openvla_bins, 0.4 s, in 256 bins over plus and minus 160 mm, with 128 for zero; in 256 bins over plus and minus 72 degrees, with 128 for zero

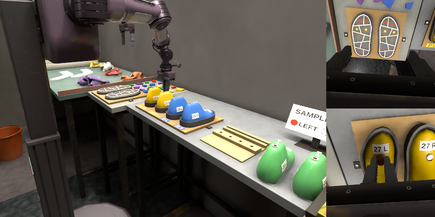R 17 -97 1267, 1 94 35, 59 28 -75, 12. L -219 -405 1373, 0 94 35, 59 28 -76, 110. Base. Camera 430, 0 -94 -35

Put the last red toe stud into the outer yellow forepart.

128 128 128 128 128 128 63 128 128 128 128 128 128 255 128 128 128
